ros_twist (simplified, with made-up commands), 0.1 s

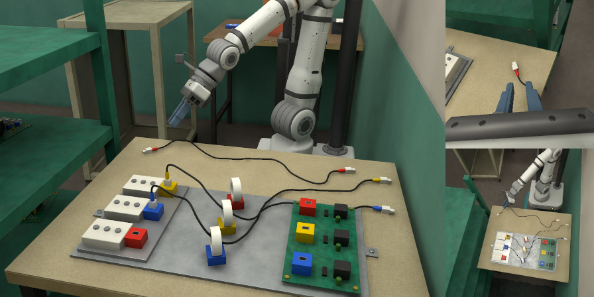R 351 -301 72, 45 -51 -73, -86 -47 -20, 20. Base. Camera 1337 72 519, -87 -21 -45, -23 97 0

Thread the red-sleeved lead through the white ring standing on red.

twist: {linear: {x: -0.027, y: -0.009, z: -0.074}, angular: {x: -0.26, y: 0.44, z: 0.33}}
gripper: {position: 0.020}
cmd_vel: {linear: {x: 0.000, y: 0.000}, angular: {z: 0.00}}
